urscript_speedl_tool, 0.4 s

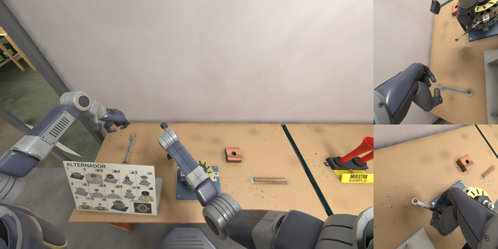R -69 709 363, -43 90 -7, 82 42 39, 0, tips 17 36 106, 18 56 109, 6 45 62, -10 43 56, -22 42 50. L -327 565 436, -25 97 -1, -79 -21 -58, 8, tips 18 -31 106, 18 -64 108, 6 -44 74, -10 -41 66, -22 -39 60. Base. Head 0 50. Camera 838, 0 77 64, 100 0 0

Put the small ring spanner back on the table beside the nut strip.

speedl(in_tool([0.009, -0.006, -0.005, 0.00, 0.00, 0.00]), a=5) # right
rq_move(255) # right
set_thumb([0.000, 0.000, 0.000]) # right
set_index([0.000, 0.000, 0.000]) # right
set_middle([0.000, 0.000, 0.000]) # right
set_ring([0.000, 0.000, 0.000]) # right
set_little([0.000, 0.000, 0.000]) # right
speedl(in_tool([0.000, 0.000, 0.000, 0.00, 0.00, 0.00]), a=5) # left
rq_move(235) # left
set_thumb([0.000, 0.000, 0.000]) # left
set_index([0.000, 0.000, 0.000]) # left
set_middle([0.000, 0.000, 0.000]) # left
set_ring([0.000, 0.000, 0.000]) # left
set_little([0.000, 0.000, 0.000]) # left
set_base([0.000, 0.000, 0.000])
set_head([0.00, 0.00])
